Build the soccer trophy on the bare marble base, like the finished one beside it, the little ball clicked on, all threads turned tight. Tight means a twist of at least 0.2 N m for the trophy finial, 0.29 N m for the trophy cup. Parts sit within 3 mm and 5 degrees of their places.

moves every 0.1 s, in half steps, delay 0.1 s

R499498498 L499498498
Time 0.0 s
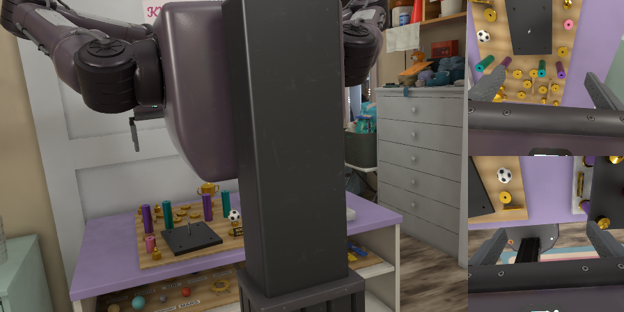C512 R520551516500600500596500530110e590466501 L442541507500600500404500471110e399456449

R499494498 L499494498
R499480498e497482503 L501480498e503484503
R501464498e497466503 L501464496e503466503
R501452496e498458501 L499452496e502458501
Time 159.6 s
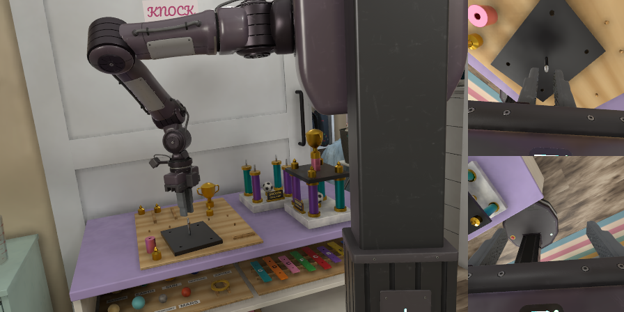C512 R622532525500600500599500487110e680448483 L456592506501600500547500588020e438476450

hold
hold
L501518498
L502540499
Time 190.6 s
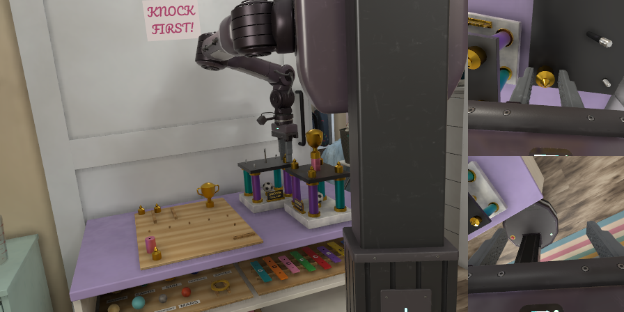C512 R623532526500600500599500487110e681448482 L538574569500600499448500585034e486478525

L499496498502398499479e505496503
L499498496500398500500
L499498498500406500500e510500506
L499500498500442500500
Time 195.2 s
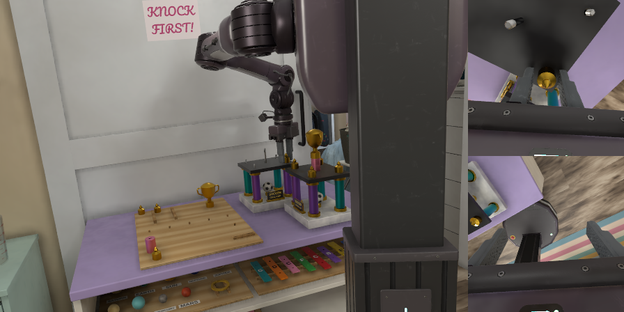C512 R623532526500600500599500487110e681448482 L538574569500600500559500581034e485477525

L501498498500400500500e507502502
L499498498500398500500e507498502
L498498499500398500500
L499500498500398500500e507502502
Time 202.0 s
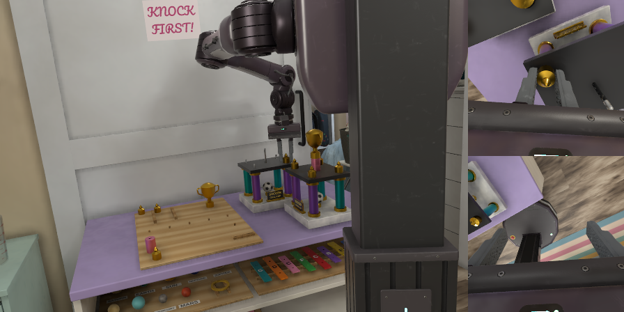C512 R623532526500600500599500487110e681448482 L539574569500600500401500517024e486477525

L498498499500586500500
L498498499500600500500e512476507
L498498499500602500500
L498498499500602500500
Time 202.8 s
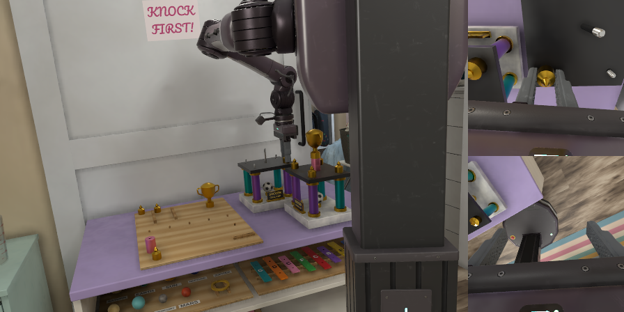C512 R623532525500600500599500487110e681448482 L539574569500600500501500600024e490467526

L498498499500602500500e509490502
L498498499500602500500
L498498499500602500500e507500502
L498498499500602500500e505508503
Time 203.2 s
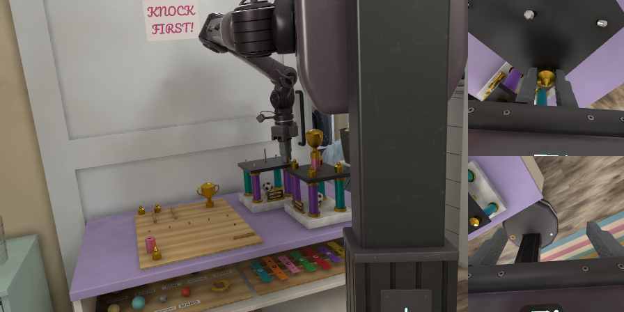C512 R623532526500600500599500487110e681448482 L539574569500600500571500570024e491465526

L498498499500602500500e502504501
L498498499500602500500e502506501
L498498499500602500500
L498498499500602500500e507500502
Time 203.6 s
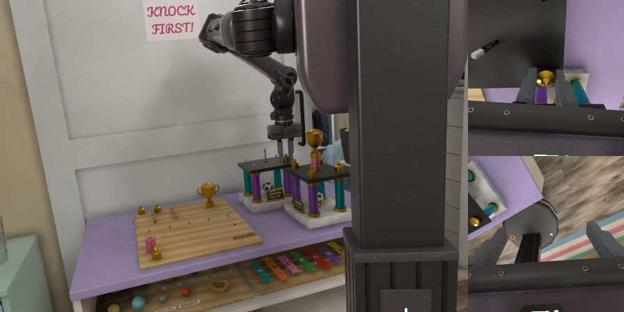C512 R623532525500600500599500487110e681448482 L539574569500600500600500499024e491465526

L498498499500602500500e502506501
L498498499500602500500e507502502
L498496499500602500510e507502502
L498496499500602500500
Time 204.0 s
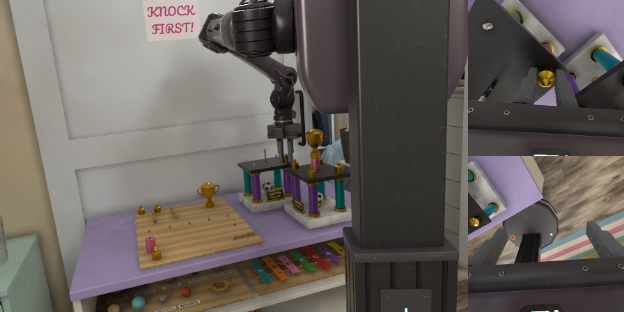C512 R623532526500600500599500487110e681448482 L539574569500600500570500428024e490466526

L499496498500594500500e507502502
L499498498500558500500
L499500498500512500500
L499498498500458500500
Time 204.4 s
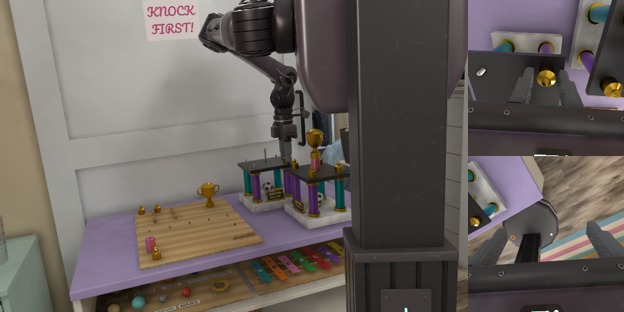C512 R623532526500600500599500487110e681448482 L538574569500600500523500403034e490465526

L499498496500416500500
L499500496500398500500
L499500498500394500500
L499498498500394500500e498522501
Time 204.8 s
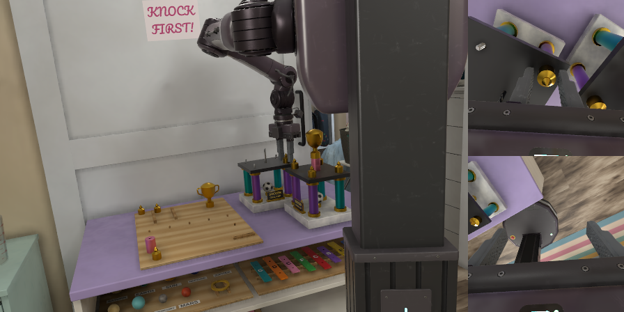C512 R623532526500600500599500487110e681448482 L539574569500600500576500435034e488471526

L499498496502394499500
L499498496502394499500
L499498498500396500500e502520501
L499500498500396500500
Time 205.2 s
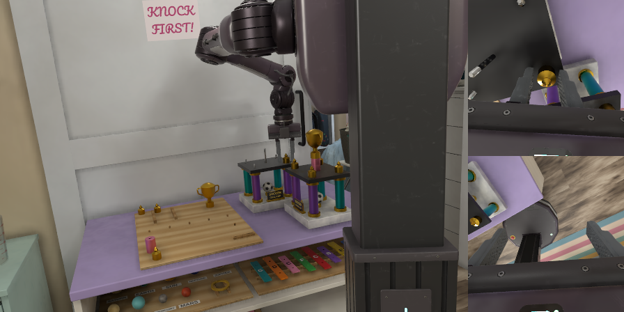C512 R623532526500600500599500487110e681448482 L538574569500600500599500511034e486475525

L501500498500394500479
L499500498500394500500e504510501
L499498498500402500500e507496502
L499496498500440500500
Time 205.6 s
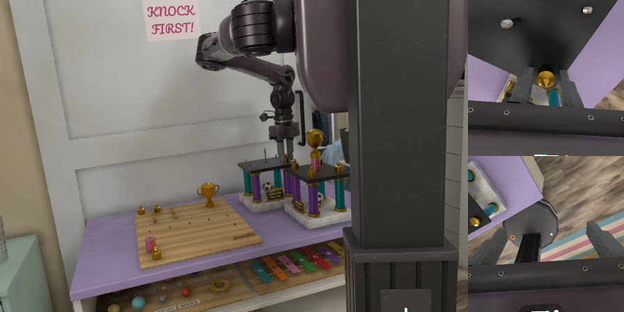C512 R623532526500600500599500487110e681448482 L539574569500600500561500579034e486477525

L499498498500480500500
hold
hold
hold
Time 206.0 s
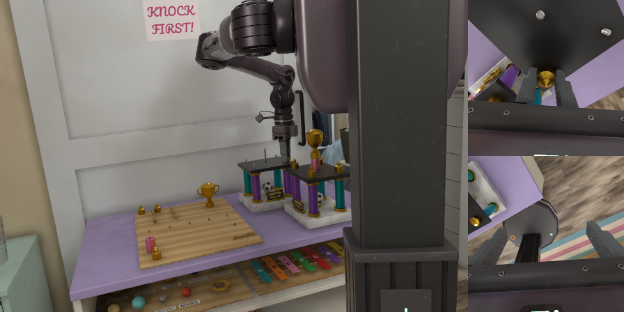C512 R623532525500600500599500487110e681448482 L539574569500600500546500589024e486478525

hold
L499500498500544500500
L499500498500590500500
L499500498500606500500
L499498498500606500500
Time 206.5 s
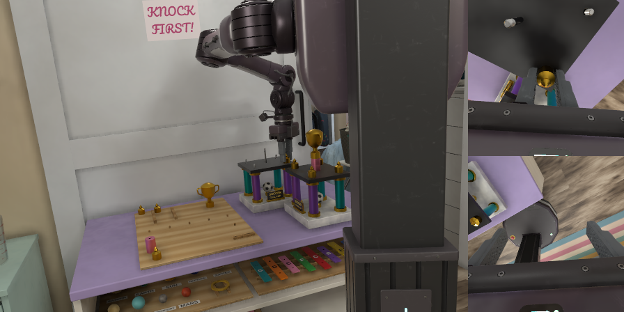C512 R623532525500600500599500487110e681448482 L539574569500600500586500552024e487475525

L499498496500606500500
L499498496500606500500e514472505
L499498496500606500500
L498498499500606500500
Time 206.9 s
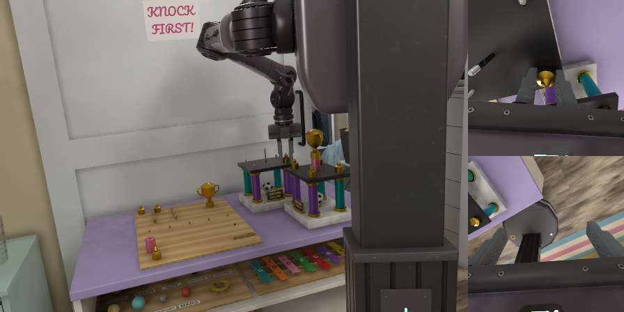C512 R623532526500600500599500487110e681448482 L539574569500600500597500474024e489469526

L497498497500608500500
L497498497500610500500
L498498499500608500500e513488503
L498498499500600500500e511498503
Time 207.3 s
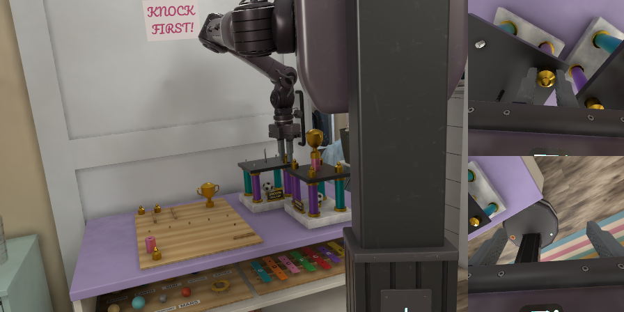C512 R623532525500600500599500487110e681448482 L539574569500600500548500412025e491465526

L498498499500562500500
L499498498500522500500
hold
hold
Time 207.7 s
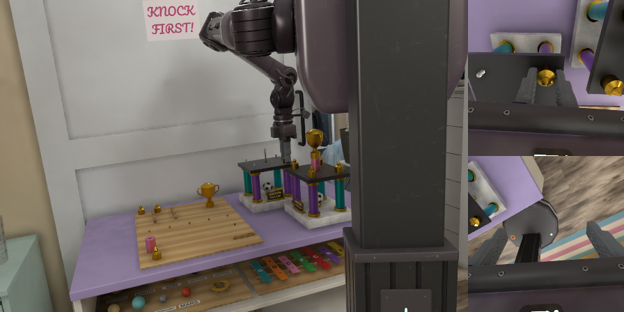C512 R623532526500600500599500487110e681448482 L538574569500600500522500402024e491465526

L499498498500522500500e502506501
L499498498500538500500e501514502
L499498498500526500500
hold
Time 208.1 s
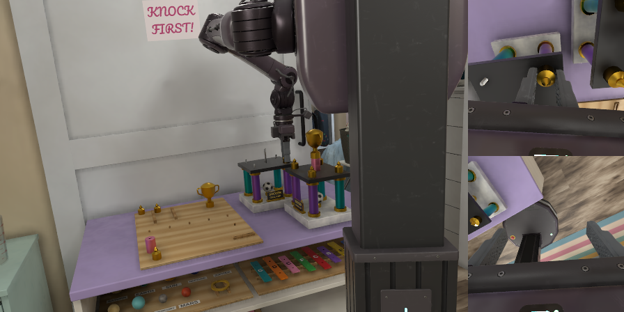C512 R623532526500600500599500487110e681447483 L539574569499600500505500400024e490466526

hold
L499498498500502500510
hold
hold
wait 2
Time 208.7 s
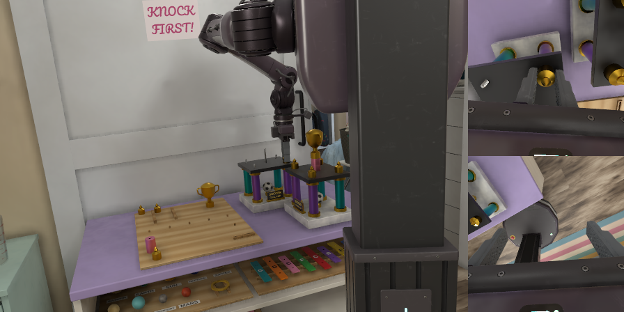C512 R623532526500600500599500487110e681447483 L539574569499600500504500400032e490466526

hold
L497494497
L496470495502496499500
L491444490502492499500
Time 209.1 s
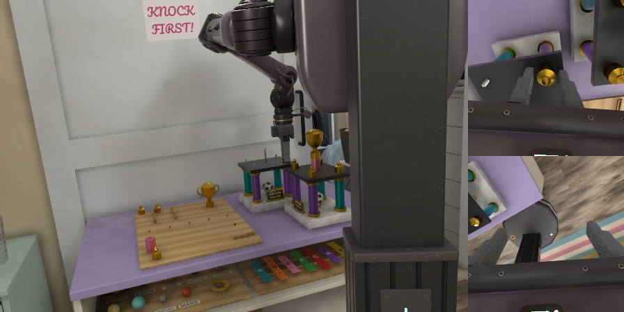C512 R623532526500600500599500487110e681447483 L538571569500600500505500400034e489464525

L467438472500486500500
L444450449498480501500
L429480437500474500500
L423508432500472500500
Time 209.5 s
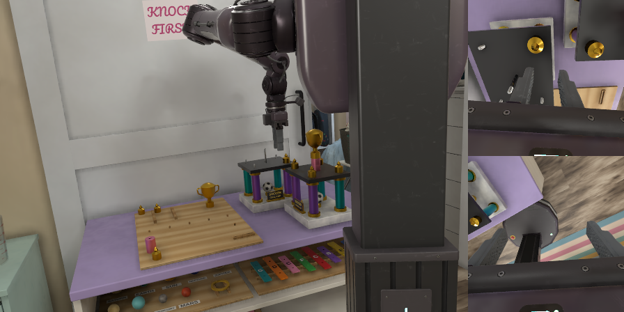C512 R623532525500600500599500487110e681447482 L528561559499600501520501402034e475460518

L423522432500472500500
L423528432500470500500
L425530431498468501500
L425528431498468501500e434538433
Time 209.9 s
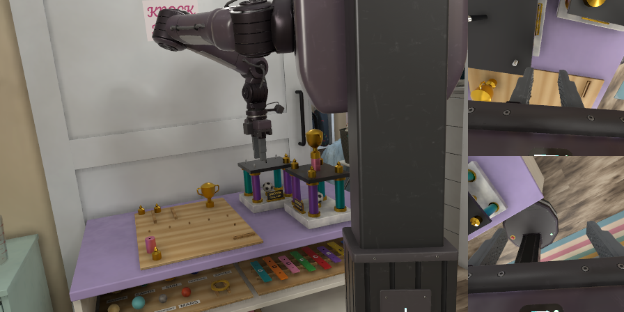C512 R623532526500600500599500487110e681447483 L510567544500600500542500409034e458464505

L426528433500468500500
L425528431500466500500
L425528431500464500500
L425528431500464500500
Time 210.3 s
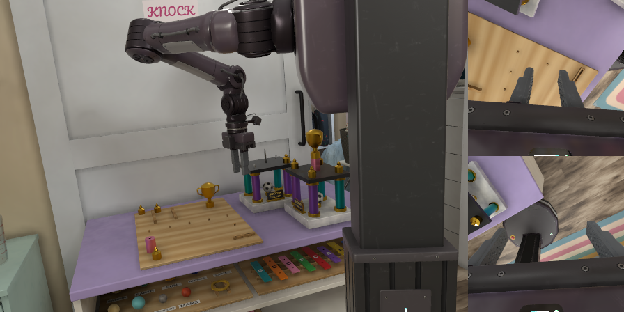C512 R623532525500600500599500487110e681448483 L494574530500600500565500424034e444472485

L426528433500464500500
L426528433500466500500
L425528431501466502500
L425526431501466502500e491506407
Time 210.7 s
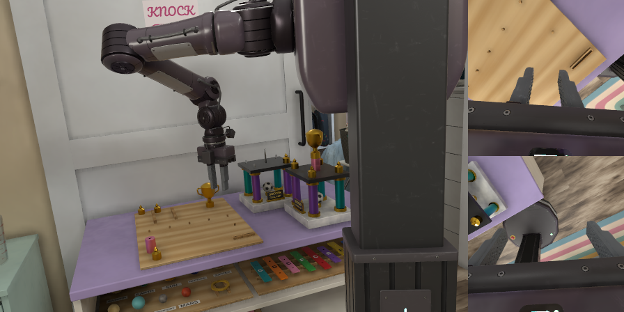C512 R622532526500600500599500487110e681448483 L477580515500600500583500444034e438477461

L428526433500466500500e499496413
L426528433500468500500e503496414
L426528435500468500500e510500423
L425528431500470500500e514496430
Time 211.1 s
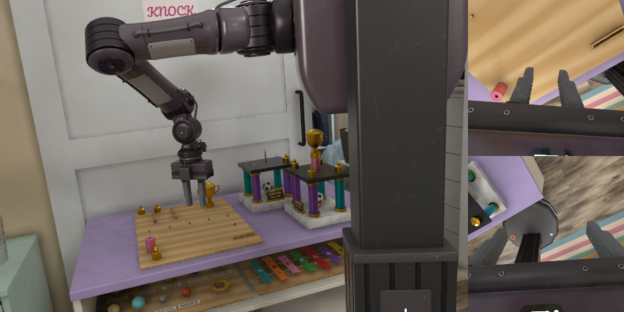C512 R623532526500600500599500487110e680448483 L460587500500600500594500467034e439477441

L428528433501472502500e514494438
L428526433501474502500e516496444
L430526434500478500500e514496455
L435526439500480500500e513496472
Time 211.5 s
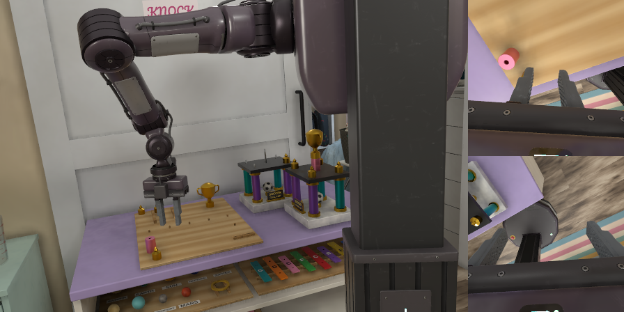C512 R623532525500600500599500487110e680448483 L443593485500600500599500486034e442475428

L455530458500486500500e505504488
L478532479500494500500
L492520494501498502500
hold
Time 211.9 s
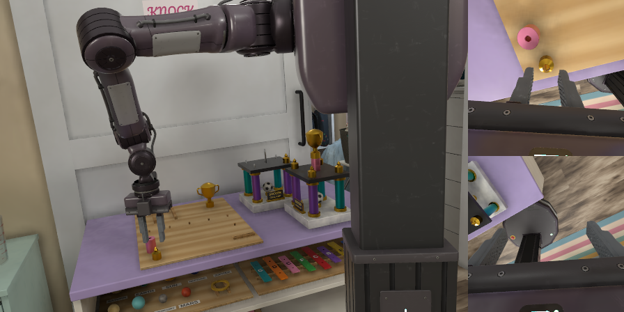C512 R622532526500600500599500487110e680448483 L436600479500600500600500493034e443476427

hold
hold
hold
hold
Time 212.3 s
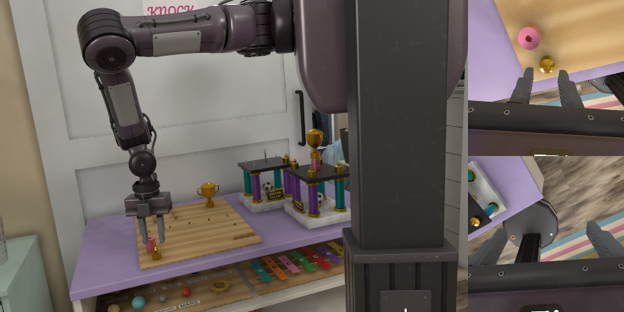C512 R623532525500600500599500487110e680448483 L436599479500600500600500493034e443476427

L502500499
L504500501
hold
hold
